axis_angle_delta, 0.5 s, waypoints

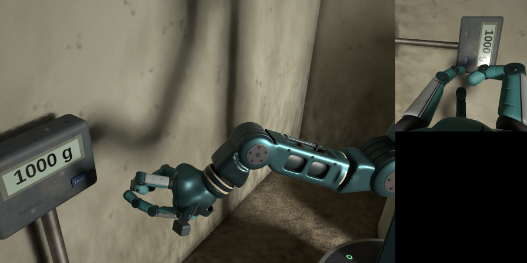R 517 -505 745, 42 -88 -22, -35 -38 86, 10, tips 0 0 153, 17 10 113, -17 10 113. Camera 875 -83 1187, -69 -52 -50, -60 80 0

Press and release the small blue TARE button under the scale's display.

position: -0.1 0.6 0.0; rotation: -0.72 -0.09 -0.69 0.2; gripper: 1.0; thumb: 0.0 0.0 0.0; index: 0.0 0.0 -0.1; middle: 0.0 0.0 -0.1
